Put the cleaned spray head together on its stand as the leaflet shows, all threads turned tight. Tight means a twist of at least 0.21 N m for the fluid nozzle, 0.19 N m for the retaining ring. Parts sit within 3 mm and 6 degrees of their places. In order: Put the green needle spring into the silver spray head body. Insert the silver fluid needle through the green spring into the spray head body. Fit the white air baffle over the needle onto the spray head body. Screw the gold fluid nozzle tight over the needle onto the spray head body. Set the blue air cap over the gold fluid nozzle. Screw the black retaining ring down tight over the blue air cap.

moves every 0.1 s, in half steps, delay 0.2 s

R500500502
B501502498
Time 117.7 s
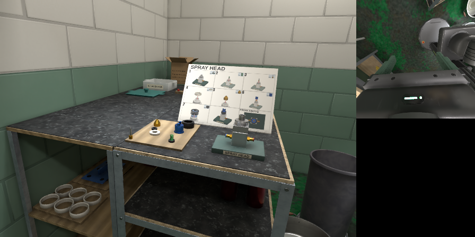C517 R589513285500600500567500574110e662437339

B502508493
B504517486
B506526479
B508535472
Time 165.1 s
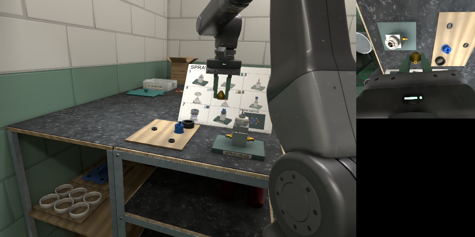C517 R544541433500600500402500522027e544445347

R551504465500492498500
R536512475500494500500
R519516486500496500500
R507520493
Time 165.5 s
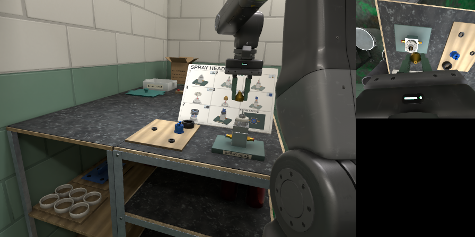C517 R556542425500600500401500514027e548443342

R502520498
R500512498
R500504496
hold
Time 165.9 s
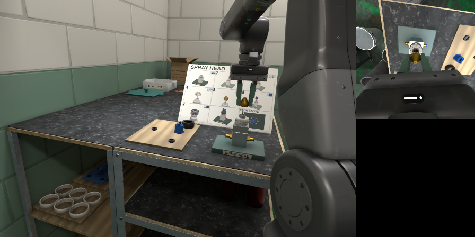C517 R558546424500600500401500513027e548444343

hold
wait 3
R498500498
hold
hold
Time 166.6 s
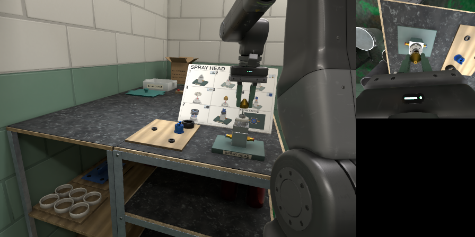C517 R558546424500600500401500513027e548444343

R500498498
hold
R500500498
R500502498
R500506498
R500508498
R500510498
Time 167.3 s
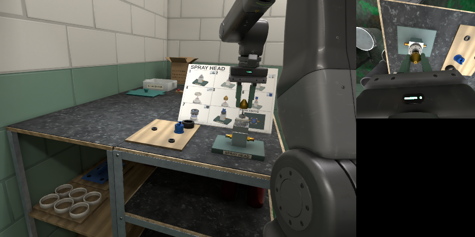C517 R558547424500600500401500513027e548444343

R500510498
R500510498
R500510498
R500510498
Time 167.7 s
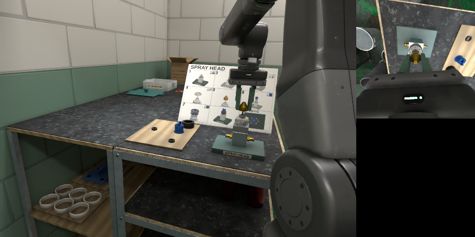C517 R558550424500600500401500513027e548444345

R500510498
R500510498
R500510498
R500510498
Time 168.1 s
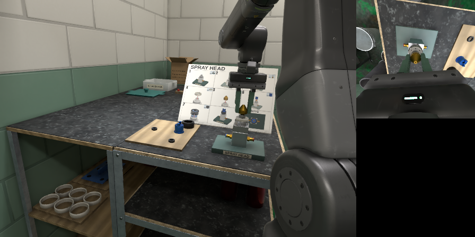C517 R558552424500600500401500513027e548445346

R500498498
hold
hold
hold
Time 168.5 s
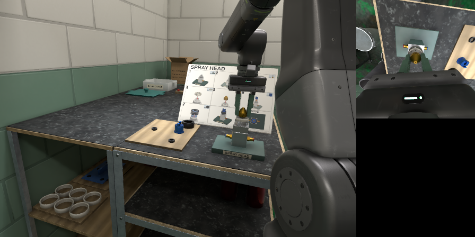C517 R558554424500600500401500513027e548445346

hold
hold
hold
hold
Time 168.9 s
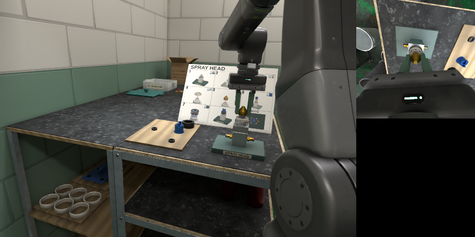C517 R558552424500600500401500513027e548445346

hold
R500500498
R500504498
R500510498
R500512498
R500506498
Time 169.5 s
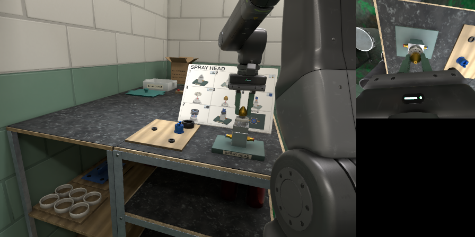C517 R558554424500600500401500513027e548445347

R500498498
hold
hold
hold
hold
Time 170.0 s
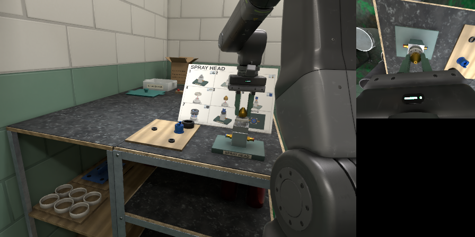C517 R558554424500600500401500513027e548445347

hold
R502500498500550500500
R502500498500600500500
R500500498500620500500
R502500498500620500500
R502500498500620500500
